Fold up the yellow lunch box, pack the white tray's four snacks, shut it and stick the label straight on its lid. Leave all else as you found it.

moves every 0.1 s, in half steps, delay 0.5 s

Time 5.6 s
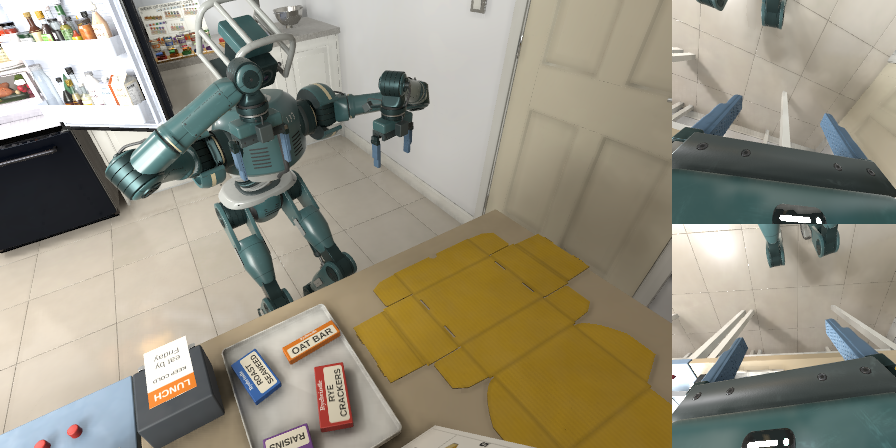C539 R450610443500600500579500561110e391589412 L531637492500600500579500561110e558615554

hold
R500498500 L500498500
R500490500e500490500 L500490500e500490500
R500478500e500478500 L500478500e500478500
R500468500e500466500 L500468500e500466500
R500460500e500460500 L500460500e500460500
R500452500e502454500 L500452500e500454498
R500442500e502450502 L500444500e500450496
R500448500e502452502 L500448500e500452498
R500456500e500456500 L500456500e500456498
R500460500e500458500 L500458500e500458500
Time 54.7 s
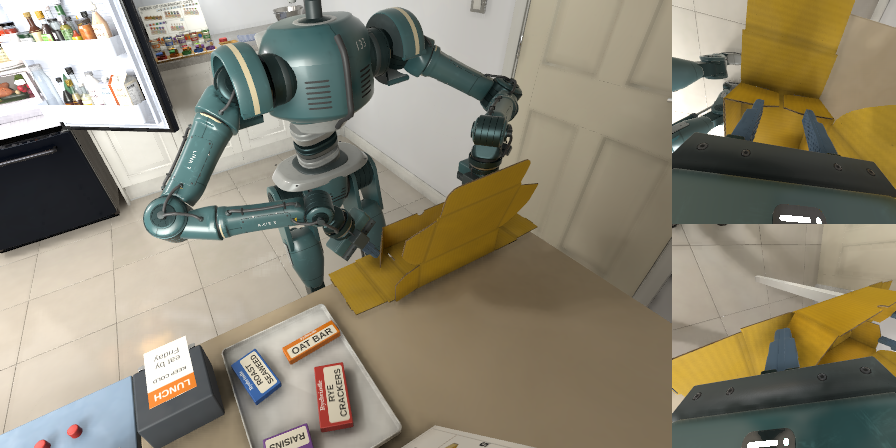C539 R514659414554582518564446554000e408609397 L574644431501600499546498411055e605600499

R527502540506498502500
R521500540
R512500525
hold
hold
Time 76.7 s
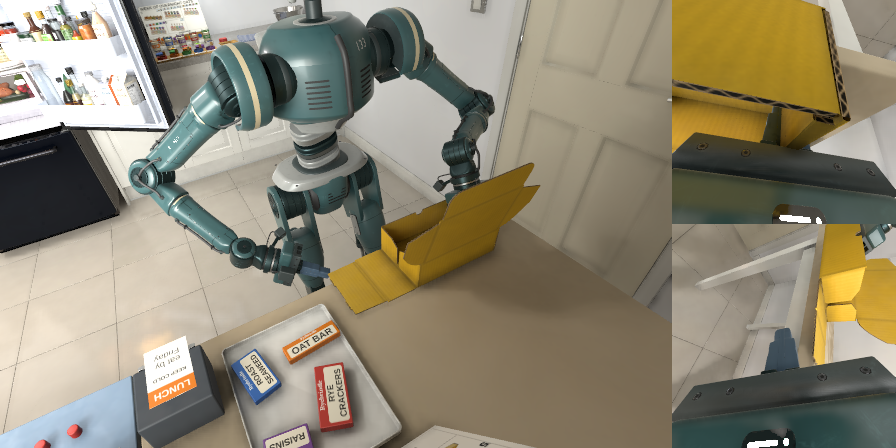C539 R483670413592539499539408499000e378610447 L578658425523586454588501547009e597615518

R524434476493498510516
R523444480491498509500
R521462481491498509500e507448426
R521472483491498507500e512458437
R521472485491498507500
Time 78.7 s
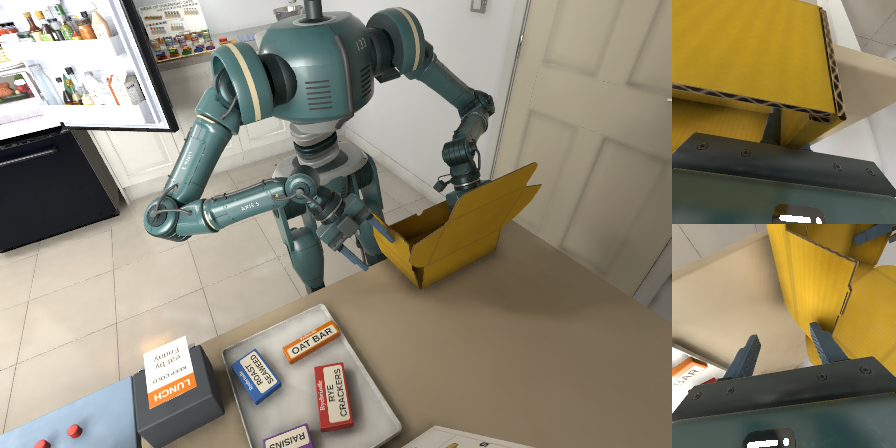C539 R513636391562576480574451546069e405613403 L579658425524586455588500548009e597615518

R539526523484508527500
R535536520488508521500
R525546514491506515500
R515552509493502510493
R506554504
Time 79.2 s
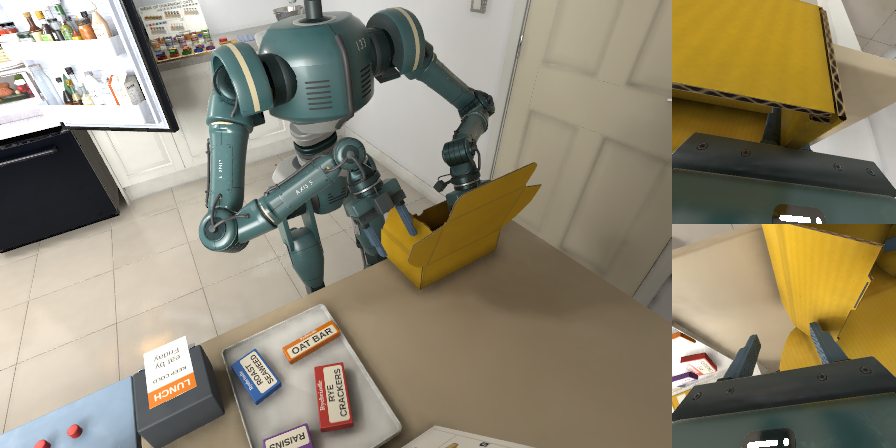C539 R524634396539584463585482550069e434618397 L579658425524586455588501548009e597615518

R502554502502500502486e487510507
R500552498
R498550498502500500497
R498546498500500500500
R496538500500500502460
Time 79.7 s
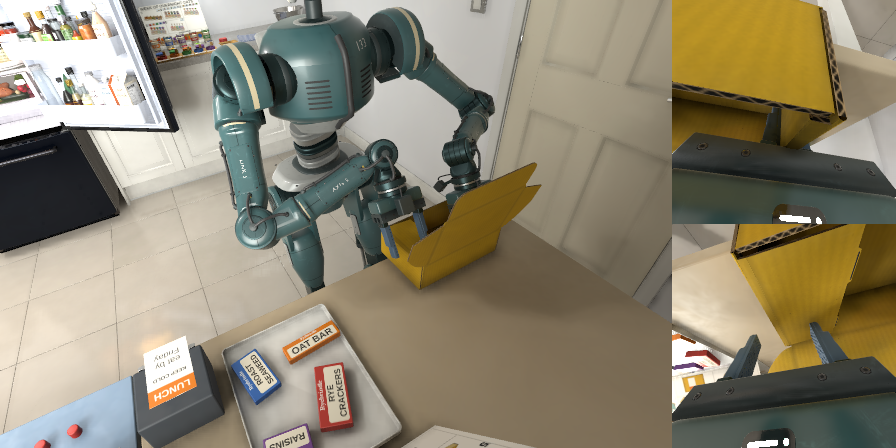C539 R531644400525585453589500546065e451620399 L579658425524586455588501548009e597615518

R496524498500500502460
R496510496500500500460
R494502494500500500465
R489502491
R491504491
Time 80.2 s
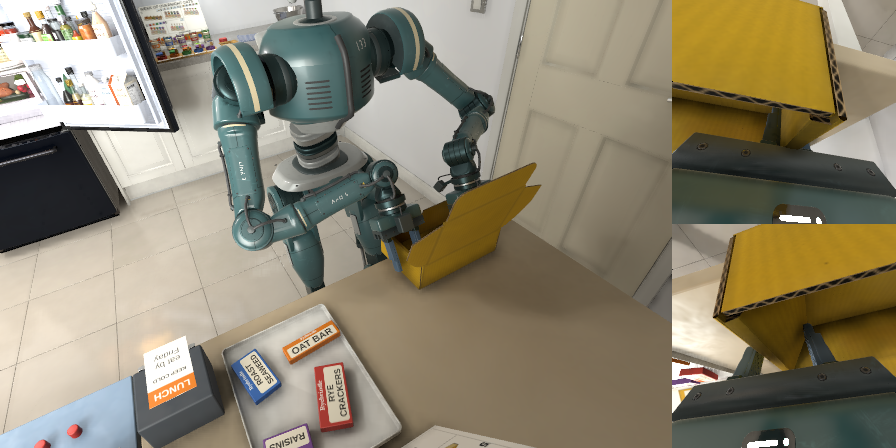C539 R531656400525585453589499546048e448623402 L579658425524586455588501548009e597615518

hold
R498506496
hold
hold
R500508496502502500508
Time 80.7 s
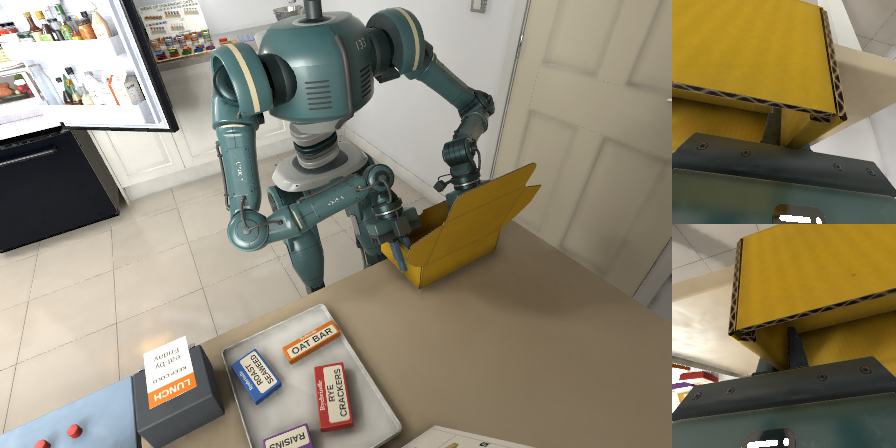C539 R529657399526585454588498547012e445623402 L579658425524586455588501547009e597615518

R500514496
R500520496
R500524496
R500528496502502502508
R500532496
R498530496
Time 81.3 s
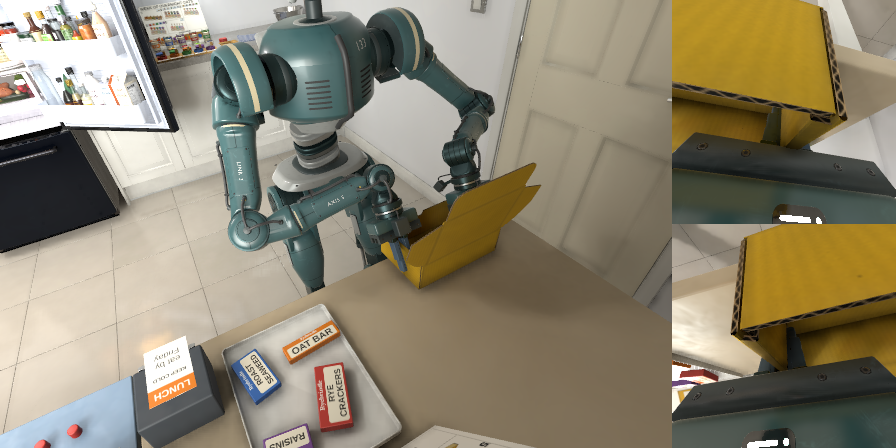C539 R529657399525585453588500547009e445623402 L579658425524586455588501547009e597615518

R500532496
R500534496
hold
hold
hold
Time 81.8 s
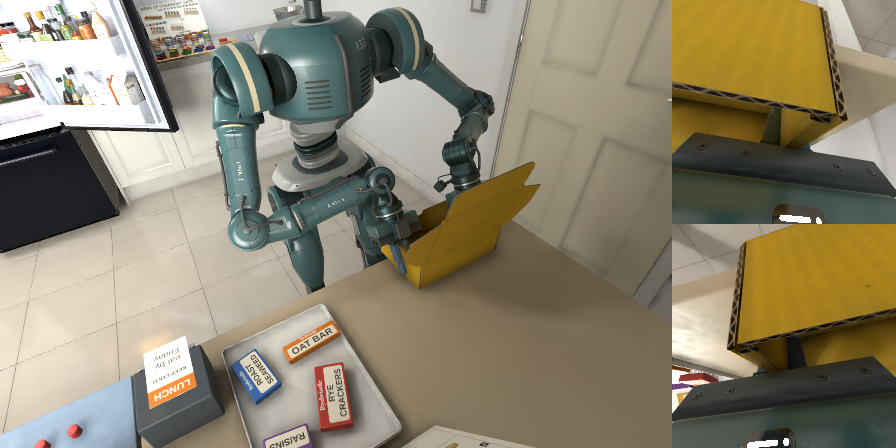C539 R529659399525585454588500547010e445624402 L579658425524586455588501548009e597615518

R500534494496502498520
hold
hold
hold
hold
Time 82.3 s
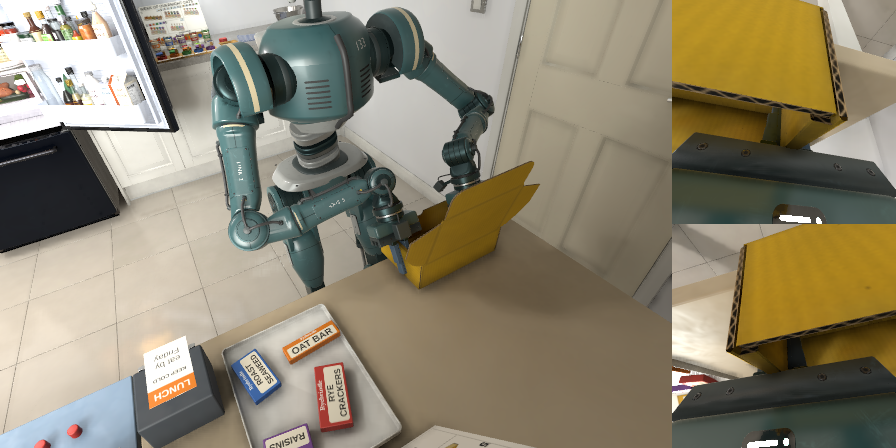C539 R529659400524586455588500547010e445624403 L579658425524586455588501548009e597615518

R494502500494502502500
R487460511496502502540
R477422518498502500500
R463406517502502500500e499482482
R447420508508504503500e485482479 L502514494500500498500
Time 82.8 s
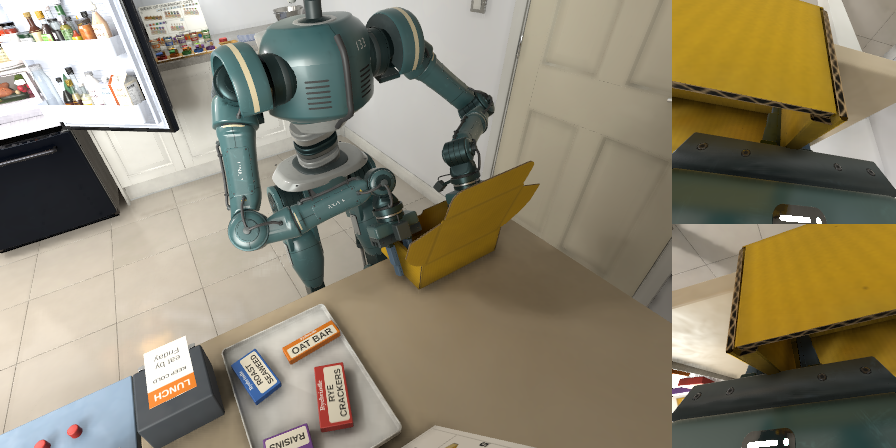C539 R529659400525586456588499547030e445624403 L579658425524586455588501548009e597615518

R434436497512508505500e470478476 L501508484502498498500
R427456479514510505500e451460460 L498506466502496500500
R427472457516510505500e430436447 L495504450502494500500
R434488435518512507500e420420444 L494504439
R445500420518512507500e419420456 L495504431502496500500
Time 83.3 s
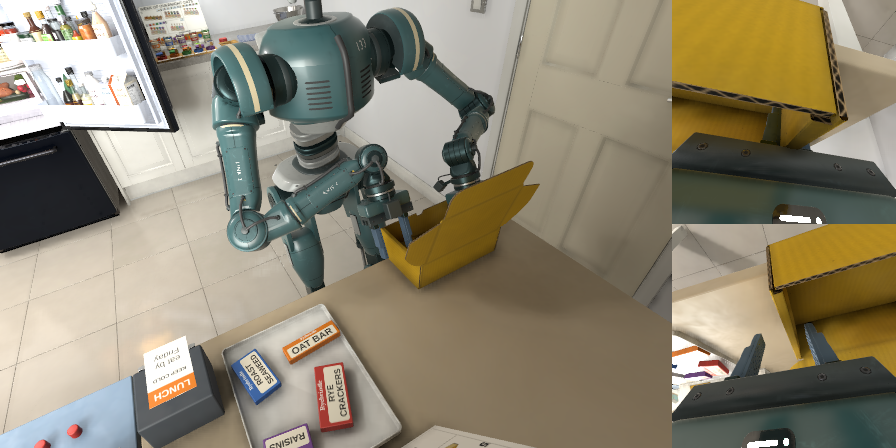C539 R522645403522588457589500545061e446623401 L579658425524586455588501547009e597615518

R452510408518512505500e427440477 L495506431502496500500
R457514403518512505500e440462492 L494506435502496500500
R457514399518512505500 L496510448
R459514399518512505500 L497514462502498500521
R459514399518512505500 L498514478
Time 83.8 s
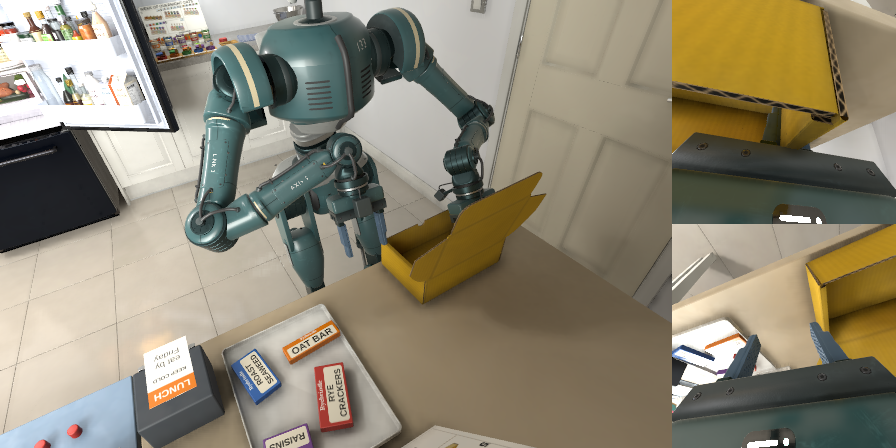C539 R505636393514594468593499537070e431610390 L578658414525586456587500550009e594618508

R461514399518510505500
R459514399516510505500 L496486504
R459514401516512505500 L493446516500502498522
R459514403516512507500 L494416528498508500500
R460514405516512507500 L501416538498516502500
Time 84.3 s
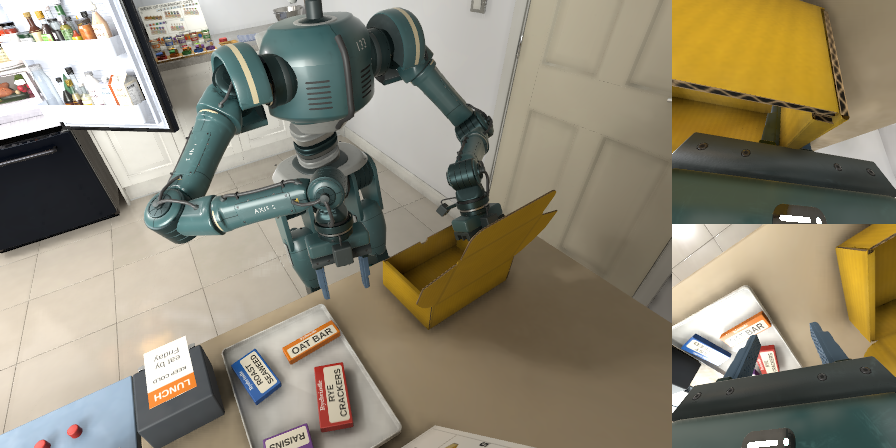C539 R493640368506598483597498526070e417599387 L577658400526586457585501553015e589620494

R473510432510508505500 L515434549500528504500e549460551
R488504469 L526448556500540504500
L532456564500548506500
L535462571500552506500
R500502502500500500500 L539464573500554506500
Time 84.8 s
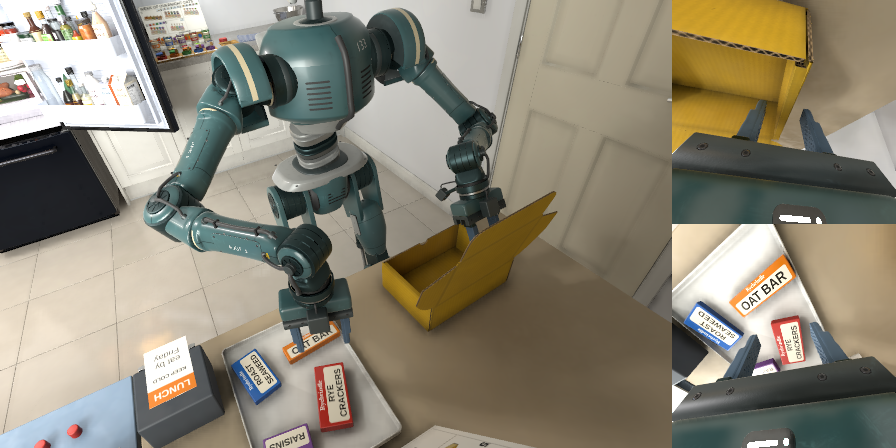C539 R482643342500600498599500516070e420596385 L575647404524587456587501549051e591618494

L539464573500556506500
L539464575500556506500
L539464575500554506500
L539464575500554506500
L539464573500554506500
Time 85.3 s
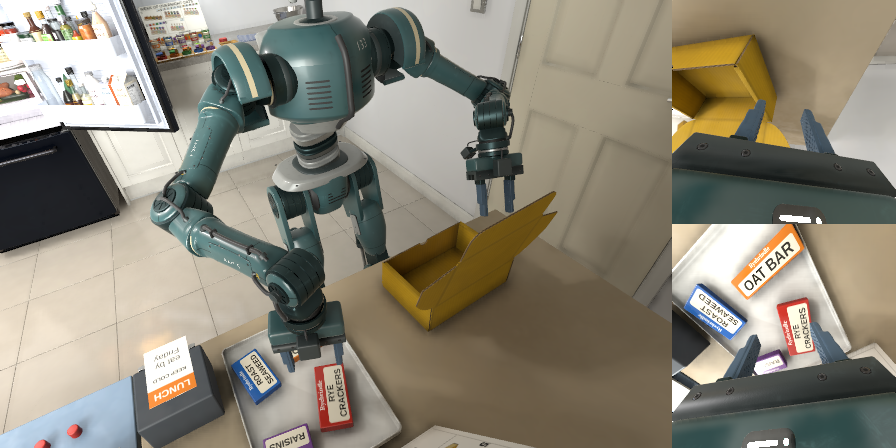C539 R480644335499600501599501513070e424594383 L581635418505587451598504517051e604605514

L526474554500540506500
L510488525
hold
hold
hold
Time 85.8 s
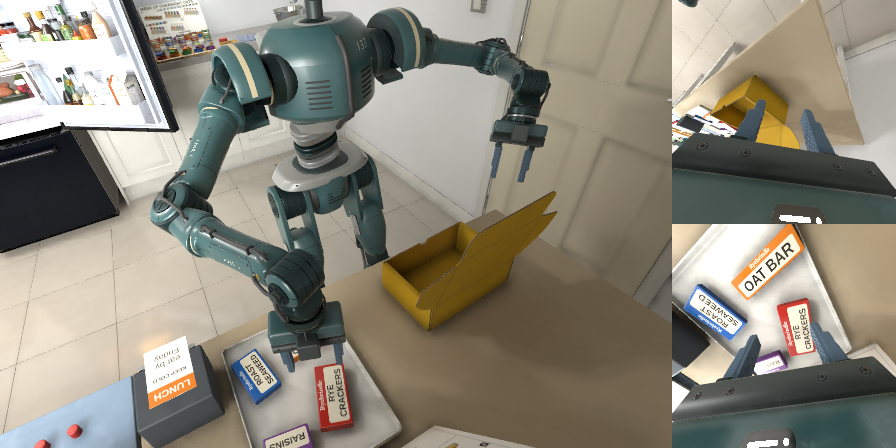C539 R480644335499600502599501513070e424594383 L593625440474586456592509463051e609585537

L500502500
R498500500
L500502500
hold
hold
hold
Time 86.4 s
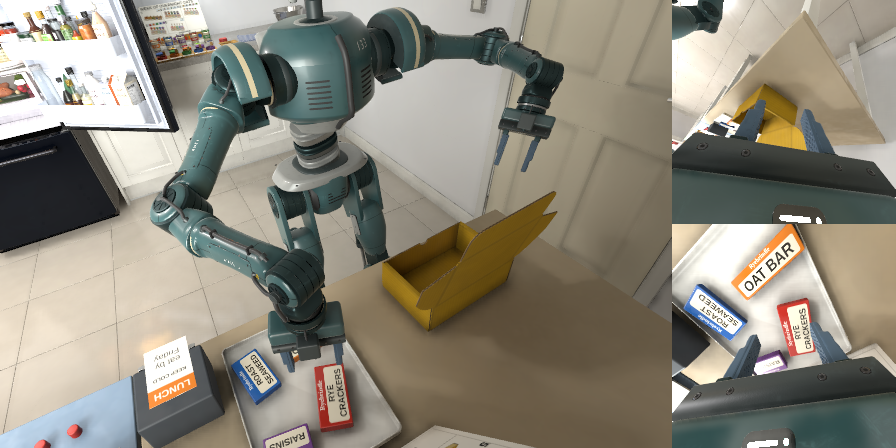C539 R480644335499600502599501513070e424594383 L595622445467585459587511452051e608579542

B505501500
B515503500
B523505500
B520505500
hold
L496498504
hold
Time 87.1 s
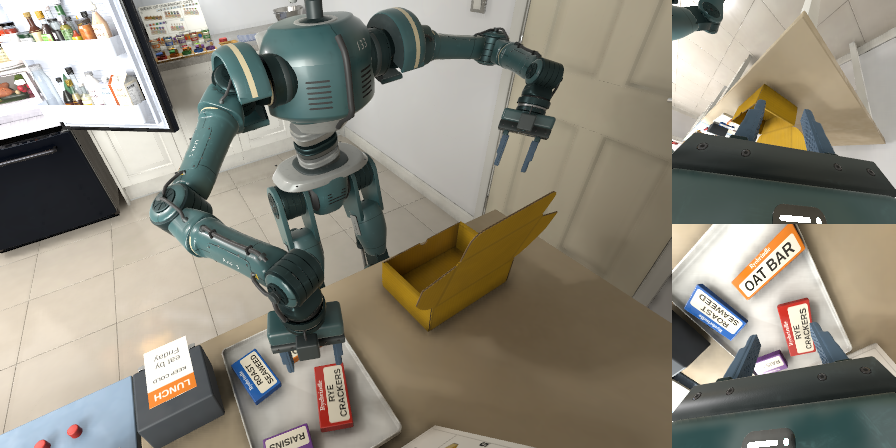C539 R480644335499600502599501513070e424594383 L595622445467585459587510452051e609579542

hold
hold
hold
hold
R502530498
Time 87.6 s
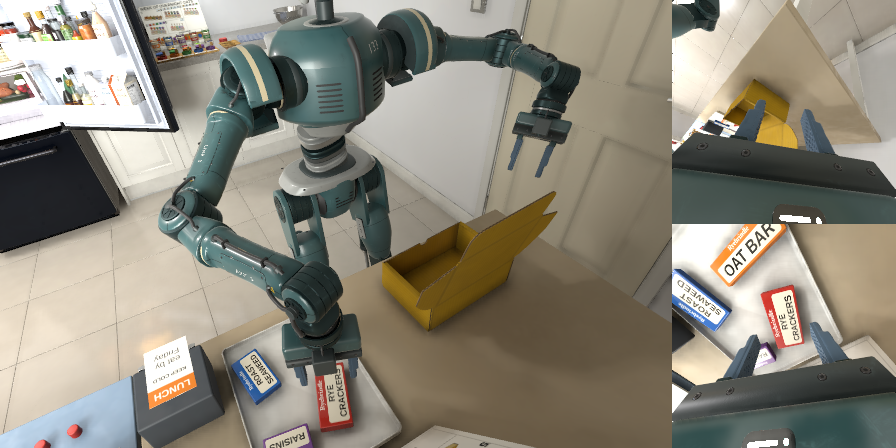C539 R485644330499600502599501513070e429594377 L601622439467585459587511452051e614579536

R506558496498500498500
R506566496496498498500
R504556498
R502544500
R500534498
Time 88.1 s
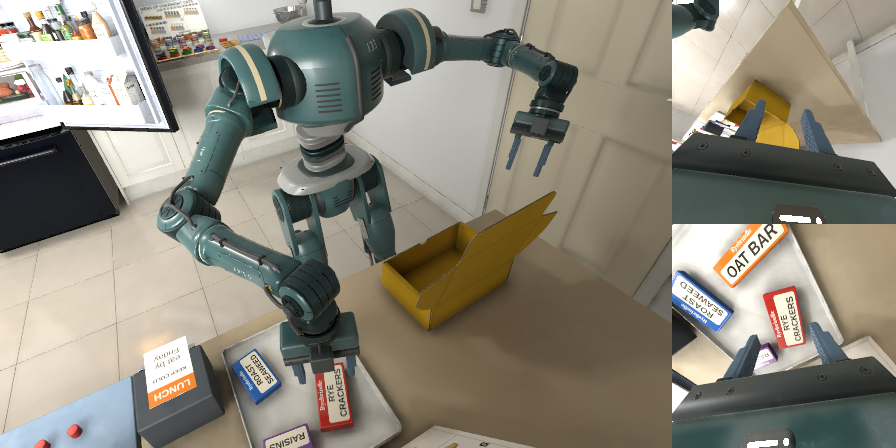C539 R485644330499600502599501513070e429594378 L600622439467585459587511452051e614579537

R500520498
hold
hold
R500498500500500500496
hold
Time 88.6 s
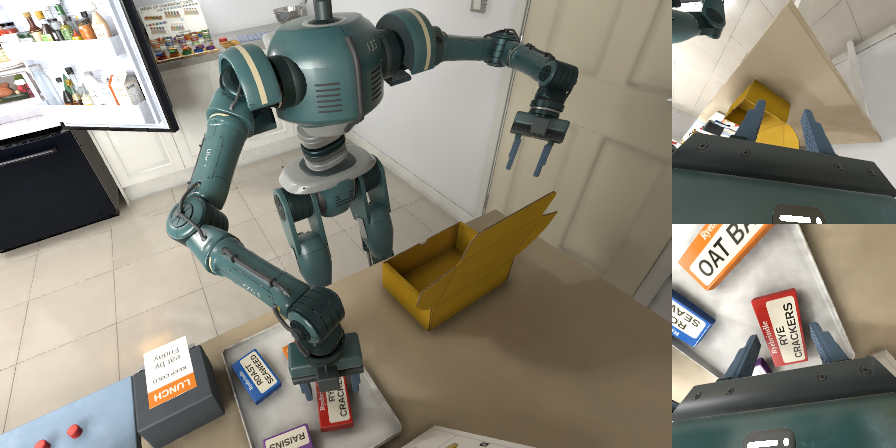C539 R486658329500600500599500514070e431599380 L600622439467585459587511452051e614579537

R500500500500500500496
R500500500500500500496
hold
R500500500500500500496
hold
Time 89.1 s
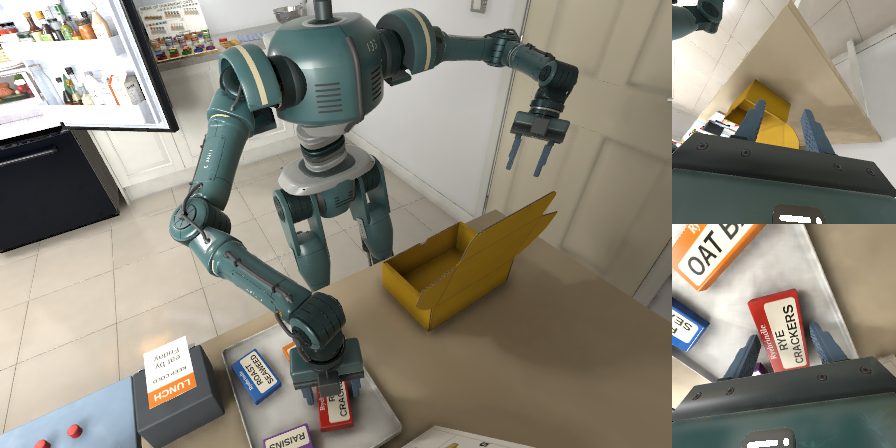C539 R486661329500600500599500514069e431600380 L600622439467585459587511452051e614579537

R500500500500500500496
hold
R500500500500500500496
hold
R500500500500500500496
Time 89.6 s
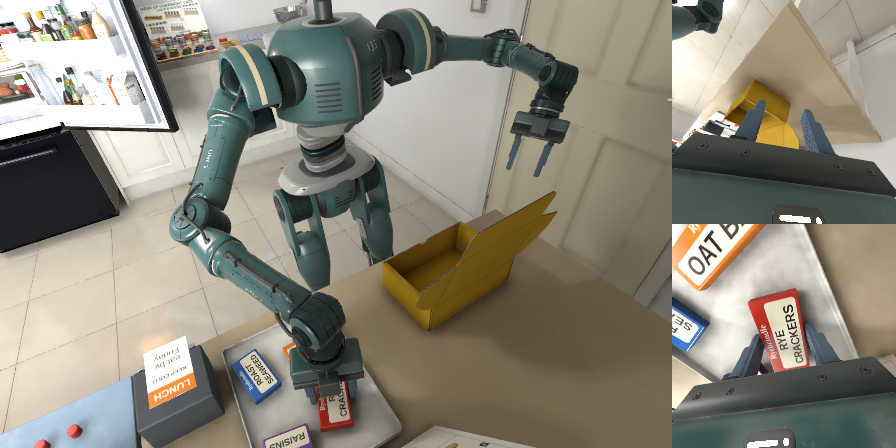C539 R486661329500600500599500514058e431600380 L600622439467585459587511452051e614579537

hold
R500500500500500500505
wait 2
R503458510
R506416523500498500500
R513402539500494500500
R518414555500492500500
R525432572502490500500e484484497
R528450586502488500500
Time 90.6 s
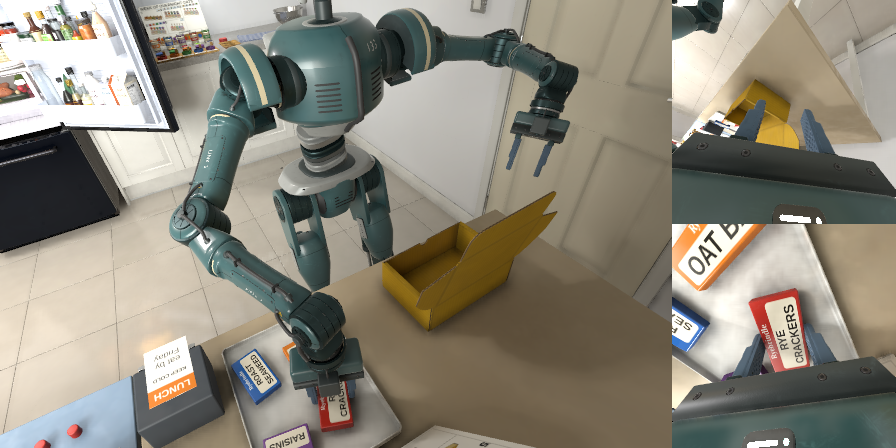C539 R486660329500600500599500514053e431600380 L600622439467585459587511452051e614579537

R531470596502486500500
R537484599502486500500
R547494596502486500500e520506497
R560500590500486500500e535498490
R573500577500488500500e555500488
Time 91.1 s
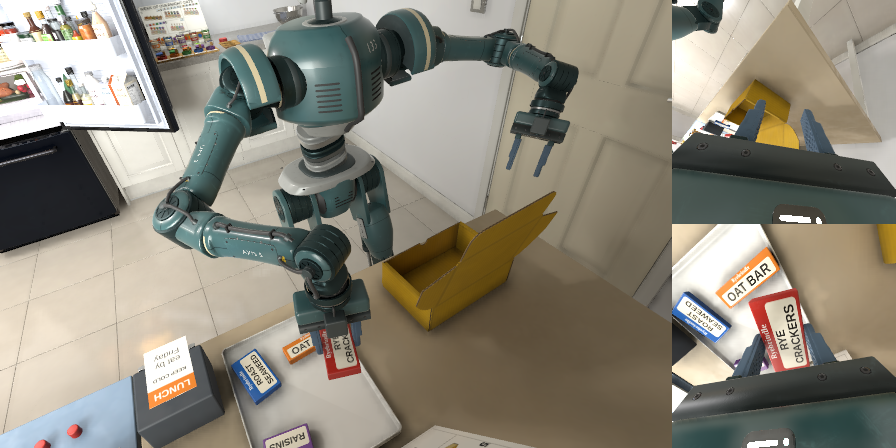C539 R490640341500600499598500519053e426595379 L600622439467585459587511452051e614579537

R583500568502488500500e573494485
R592500559502486500500e587494488
R599498553500486500500e597496493
R601498553500486500500e599486495
R601498551500488498500e598482503
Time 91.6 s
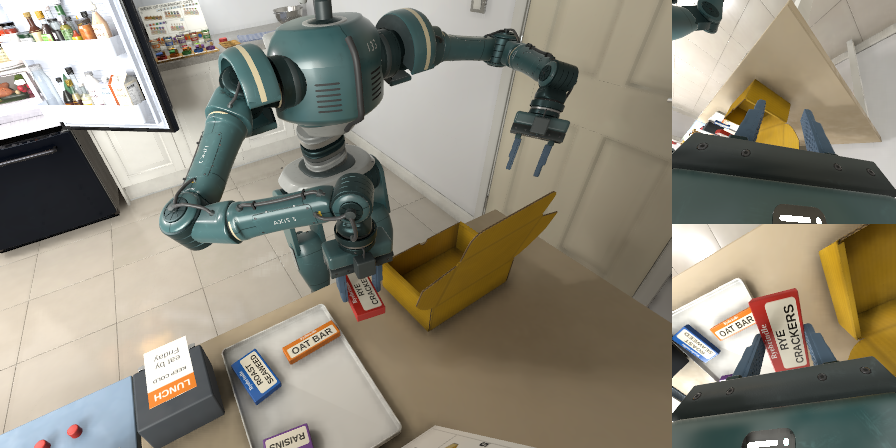C539 R501636365500600499595500531053e429596379 L600622439467585459587511452051e614579537

R601500551500488498500e599492515
R599504551500488498500e599496523
R593516549500488500500
R583528544500490500500
R564548535
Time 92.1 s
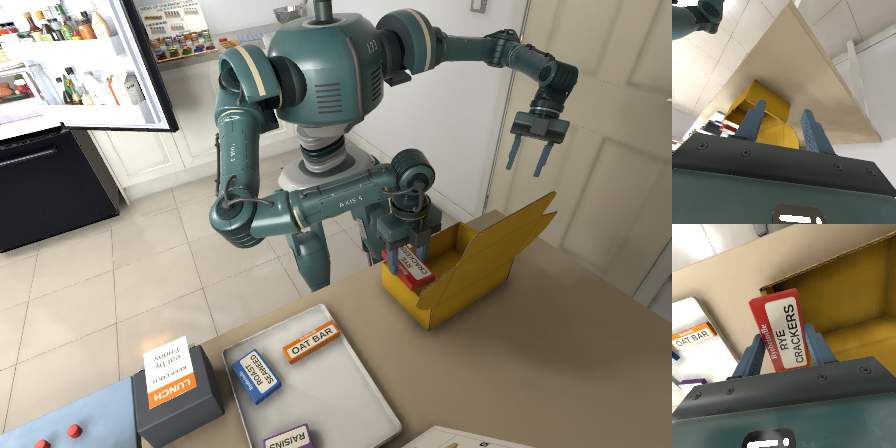C539 R528636382499600500590501544053e452594376 L600622439467585459587511452051e614579537

R546564525498498498500
R527574514
R514576507
R504568502
R500556502500500498510
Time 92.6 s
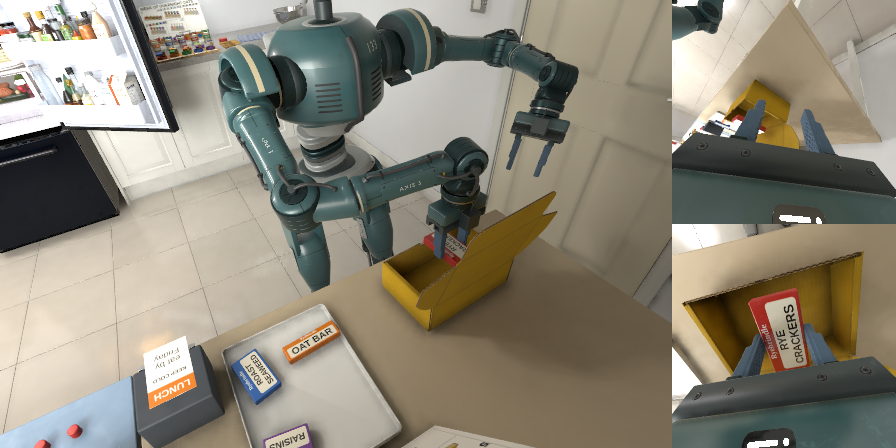C539 R552640395499600500585501552053e477593382 L600622439467585459587511452051e614579537

R500532500
R498512498500500500500
hold
hold
hold
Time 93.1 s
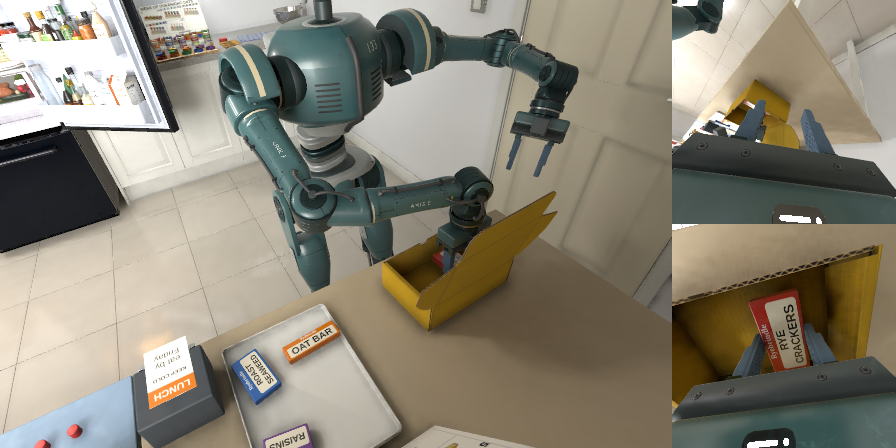C539 R557657398500600500585500552053e483600389 L600622439467585459587511452051e614579537

R498456500
R496414498e498462476
R485400491
R469414484500498500506
R452434473
R436452463
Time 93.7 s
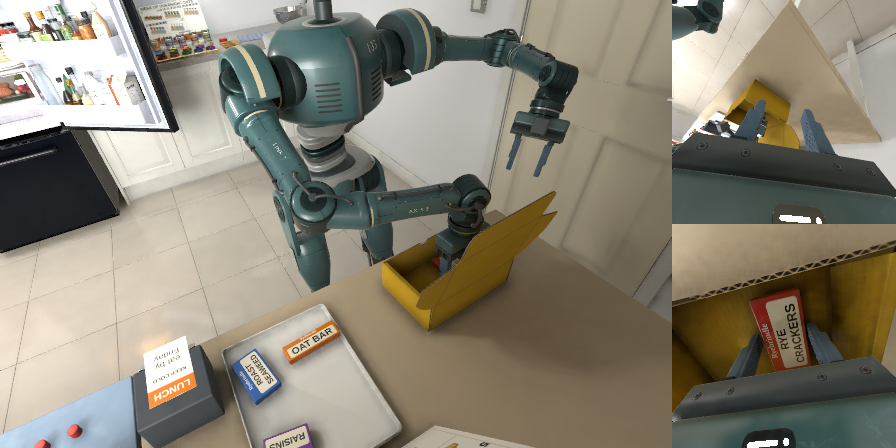C539 R557660398500600500585500553063e482602390 L600622439467585459587511452051e614579537

R421472458
R411486454502498502500
R405498451500496502500
R405500451e401494481
R405500451500498500500e401486485
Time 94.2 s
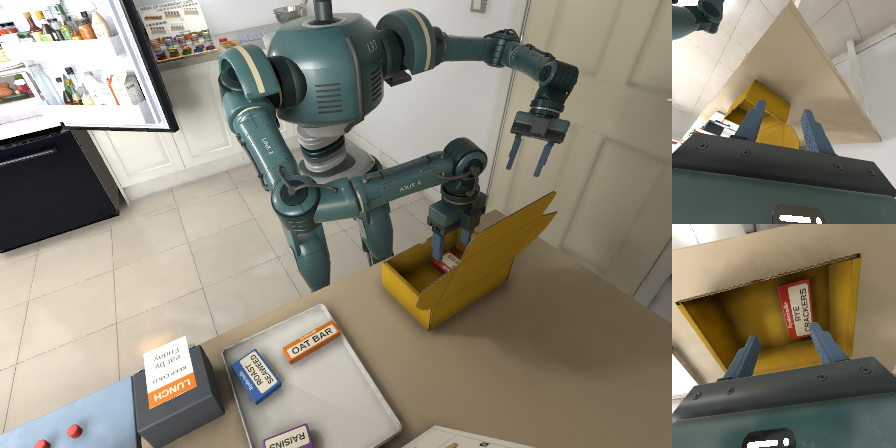C539 R551640394501600499585500553069e477594383 L600622439467585459587511452051e614579537

R405500451
R403502451502498502500
R405502451500496500500
R405500451500496500500
R405500449
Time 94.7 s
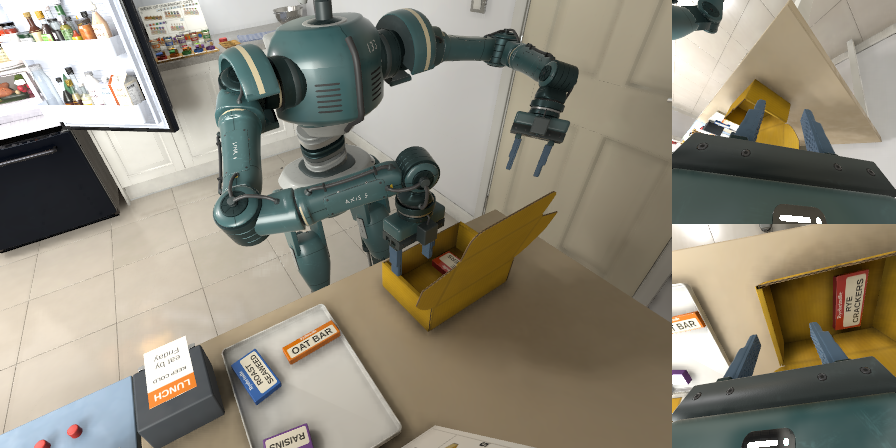C539 R525636381500600499584500555069e454593376 L600622439467585459587511452051e614579537

R405500449500498502500
R405500449
R405500447500498500500
R405502447500496500500
R407506449
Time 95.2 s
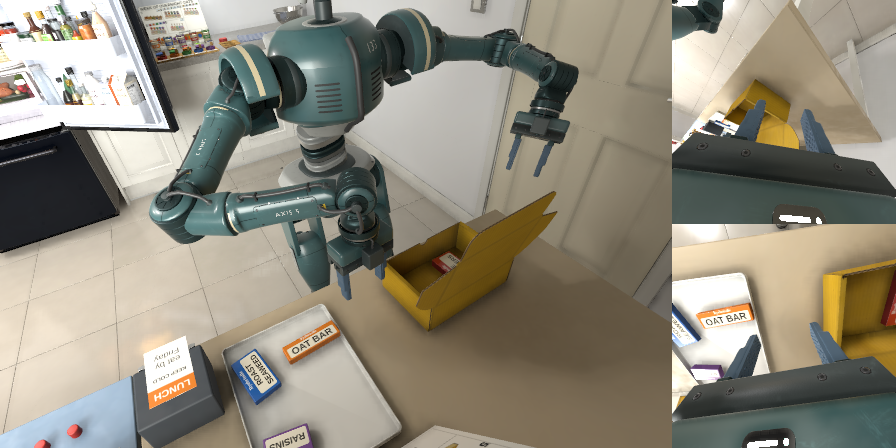C539 R500636368501600500582500557069e428589376 L600622439467585459587511452051e614579537

R411512452
R415524452500498500500e456476525
R419538454
R423552457498498500500
R431558461
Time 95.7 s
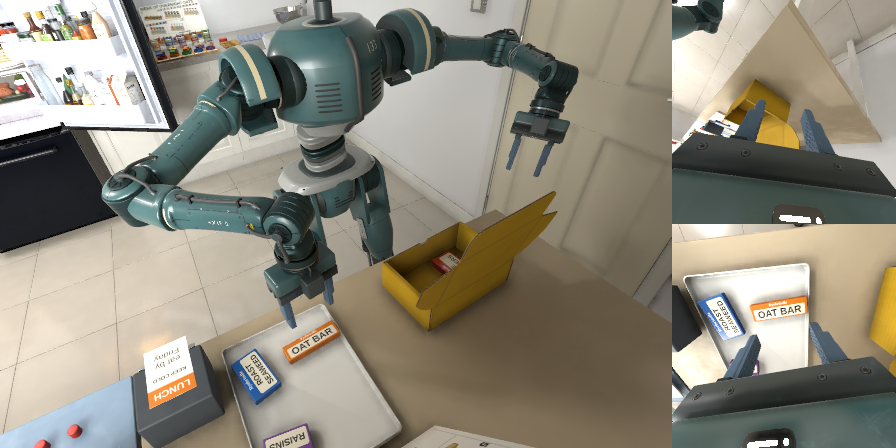C539 R475636354500600500581500559069e408583382 L600622439467585459587511452051e614579537

R458540475
R485516491
hold
R500498502500498502500
hold
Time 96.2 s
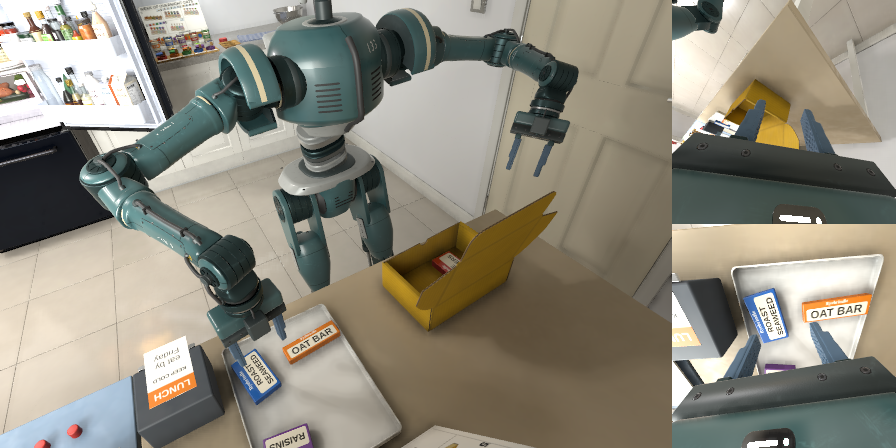C539 R456644344500600500580499560069e397579389 L600622439467585459587511452051e614579537

R502500500500500500500
R502502498
R509516491500494500500
R515534483500488500500
R515542485500490500500
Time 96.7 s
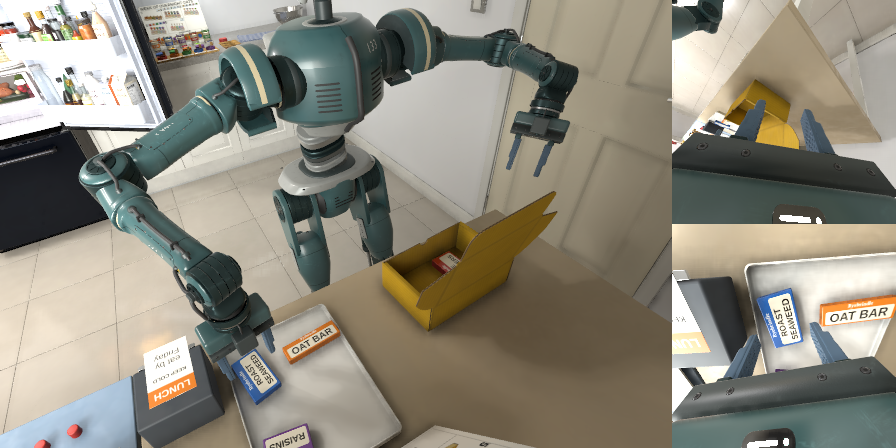C539 R450649341500600500579500561069e396579390 L600622439467585459587511452051e614579537

R509540491500494500500
R502536496
R500532500
R500520500
hold
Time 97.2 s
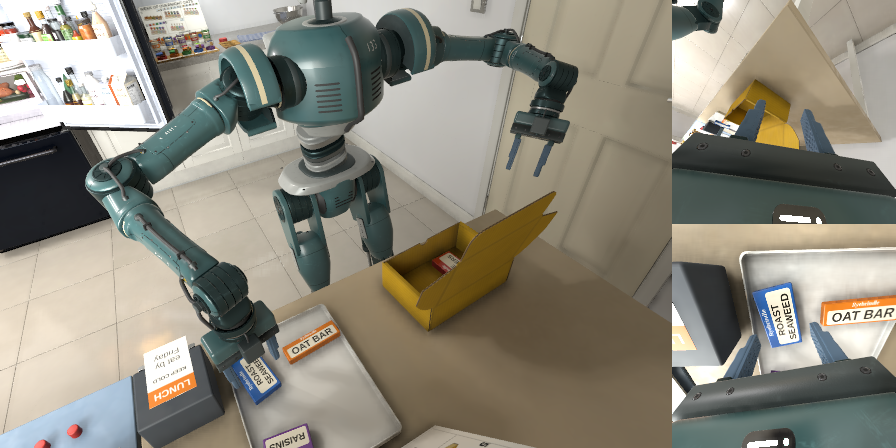C539 R452653338500600500576500565069e398582389 L600622439467585459587511452051e614579537

hold
R500498500500500500496
hold
R500500500500500500496
hold
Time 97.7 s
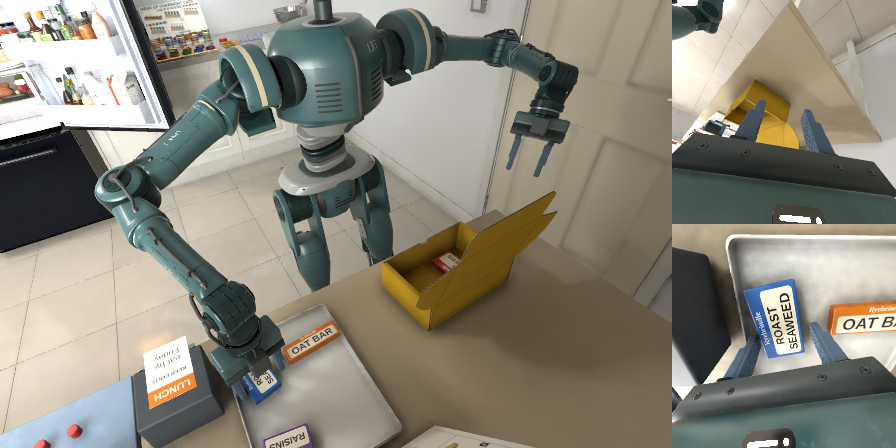C539 R453661338500600500575500566069e401585387 L600622439467585459587511452051e614579537

R500500500500500500496
hold
R500500500500500500496
hold
R500500500500500500496
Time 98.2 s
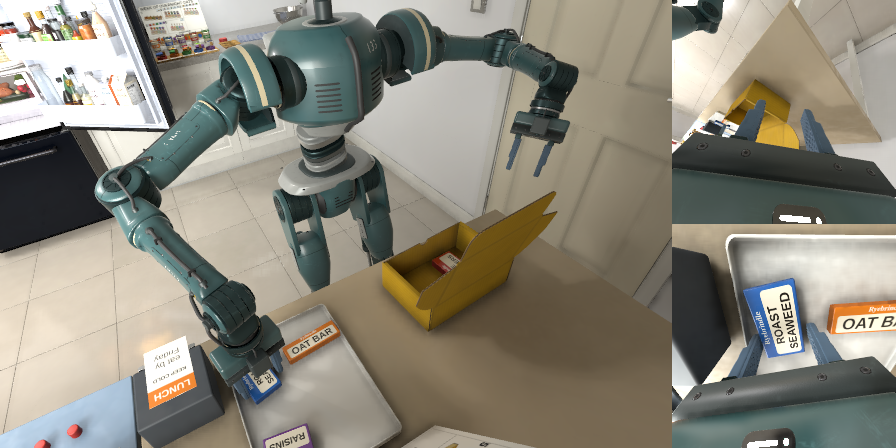C539 R453661338500600500575500566061e401585387 L600622439467585459587511452051e614579537

hold
R500500500500500500496
R500500500500500500505
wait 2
R508458507
R517418513500502500500
R533404520
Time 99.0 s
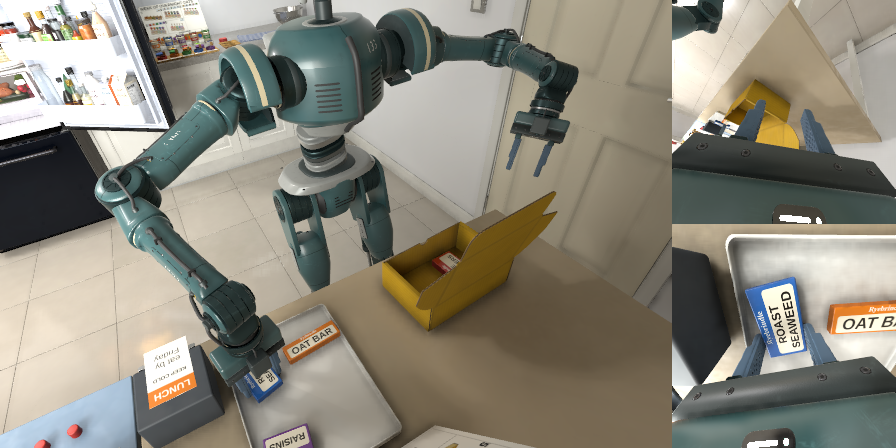C539 R453661338500600500575500566053e401585387 L600622439467585459587511452051e614579537

R546418531500502500500
R559434538500504500500
R571452547502506500500e527498480
R582470554502506500500e540506475
R586482556502506500500
R588492558
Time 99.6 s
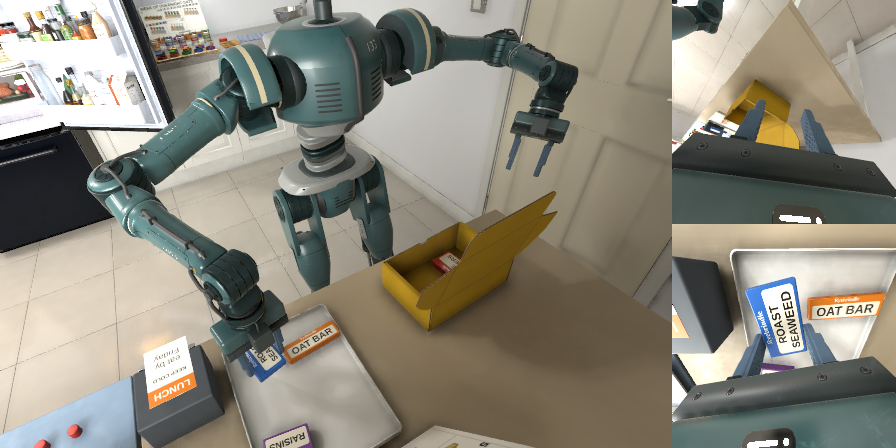C539 R456648340500600500575500566053e399582388 L600622439467585459587511452051e614579537

R590498558500504500500
R592500559500506500500
R594500555500506498500
R597500549500506498500
R599500545502504500500e594516480
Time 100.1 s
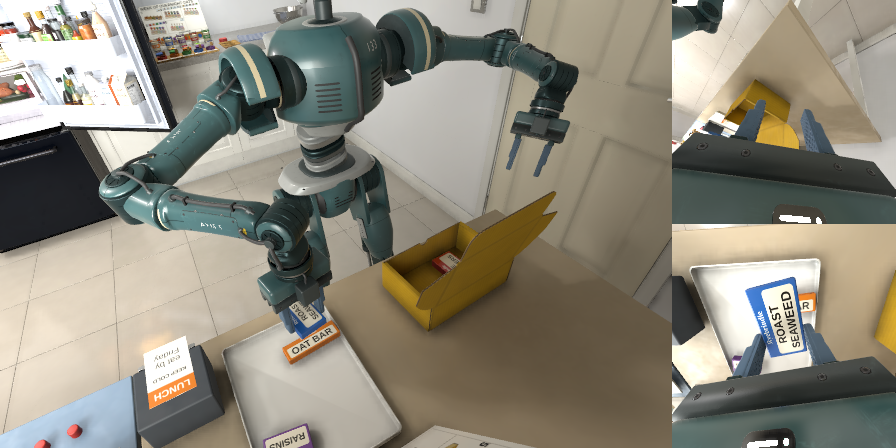C539 R477636354500600500579500562053e407582383 L600622439467585459587511452051e614579537

R602500539502504500500e599510485
R602500535500506500500
R602502533
R600506533500504498500
R594516533500504498500
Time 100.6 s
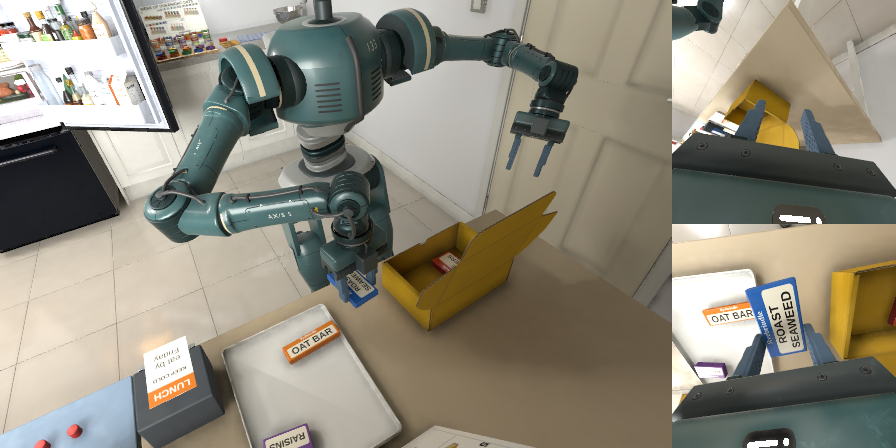C539 R502636368500600500582500558053e426589377 L600622439467585459587511452051e614579537

R582530530500504500500
R562550524
R545566519
R525574514
R512574507498502498500
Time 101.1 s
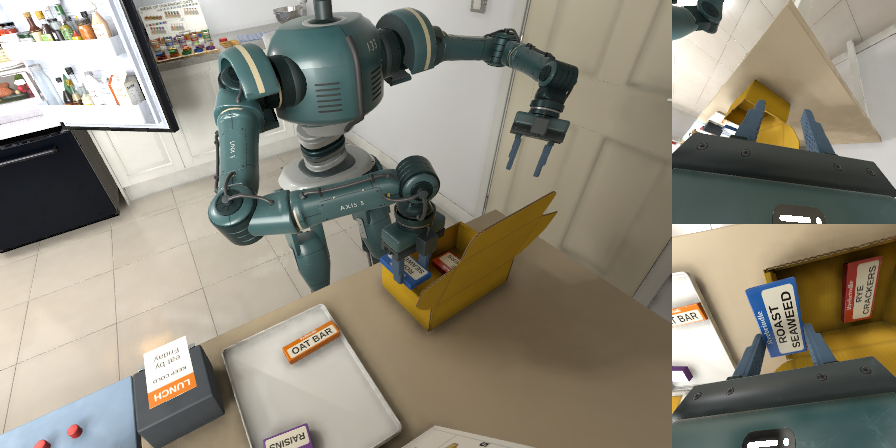C539 R529637377500600501584500554053e453592375 L600622439467585459587511452051e614579537

R504564502e499520510
R500552500500500500510
R498530500
hold
hold
